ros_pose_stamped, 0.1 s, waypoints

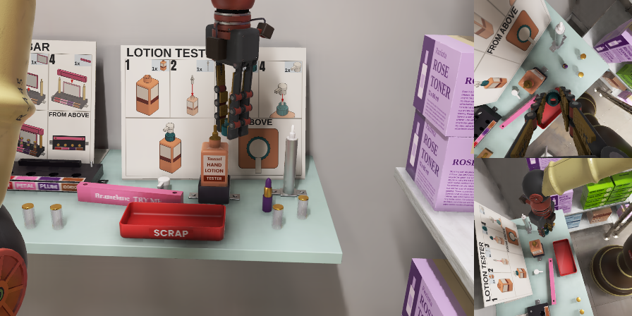R 689 -110 188, 1 0 -100, -64 -77 -1, 30. Camera -195 -224 487, 92 10 -38, 12 -99 2
pose: {position: {x: 0.6886, y: -0.1097, z: 0.1880}, orientation: {x: -0.941, y: 0.337, z: -0.006, w: 0.005}}
gripper: {position: 0.0297}

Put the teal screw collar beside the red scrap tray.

pose: {position: {x: 0.6440, y: -0.1390, z: 0.1693}, orientation: {x: -0.882, y: 0.472, z: -0.002, w: 0.001}}
gripper: {position: 0.0000}
